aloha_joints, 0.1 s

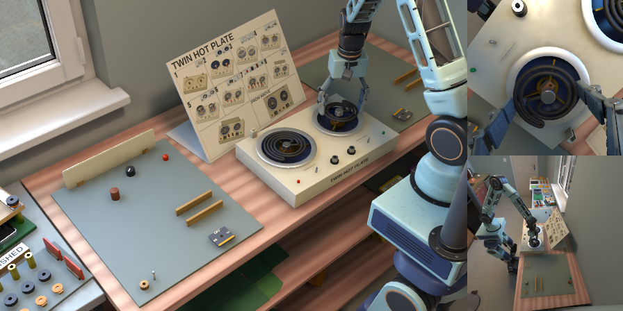R joints 0 32 -23 114 20 38 0, 451 -143 108, 0 0 -100, 58 82 0, 100. Torso joints 439. Base. Camera -357 913 1085, 58 -47 -67, -64 -77 -1
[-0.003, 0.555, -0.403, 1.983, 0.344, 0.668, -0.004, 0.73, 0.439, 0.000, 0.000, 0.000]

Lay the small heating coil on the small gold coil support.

[0.001, 0.564, -0.395, 1.986, 0.348, 0.656, -0.013, 0.66, 0.439, 0.000, 0.000, 0.000]
